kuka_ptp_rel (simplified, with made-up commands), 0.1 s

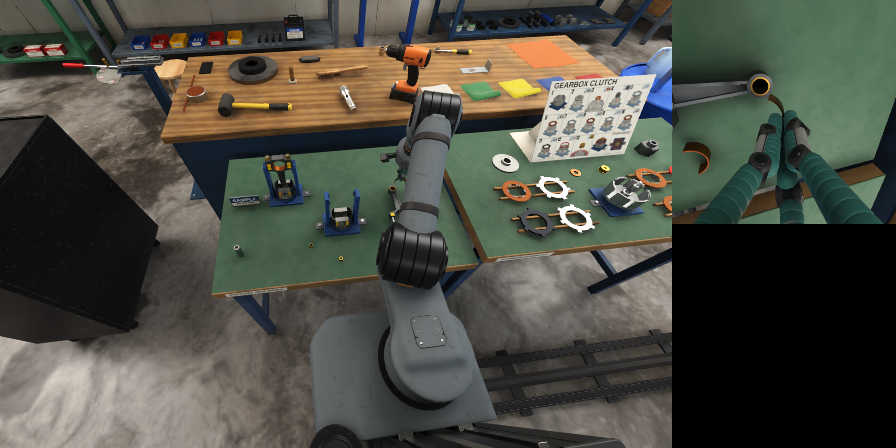R joints 0 21 64 78 -2 26 17, 716 -184 71, 28 -8 -96, 73 67 16, 4. Torso joints 839. Camera 9 160 860, 55 -7 -83, -12 -99 0

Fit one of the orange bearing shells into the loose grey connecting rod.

PTP_REL {A1 -0.14, A2 0.66, A3 -2.42, A4 4.91, A5 -0.80, A6 -0.04, A7 -2.38}
GRIP(0.5)
